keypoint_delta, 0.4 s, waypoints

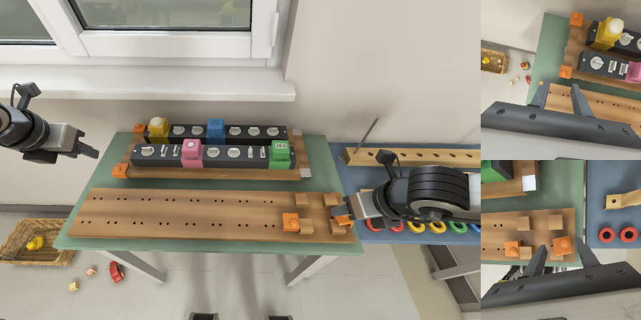R 257 458 212, -11 95 30, 98 6 17, 56. L -370 371 315, 1 92 40, 100 0 -2, 40. Base. Head 2 52. Camera 541, 0 78 62, 100 0 0

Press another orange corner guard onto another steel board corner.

R500500500 L490472423500512465500512465 B500500500
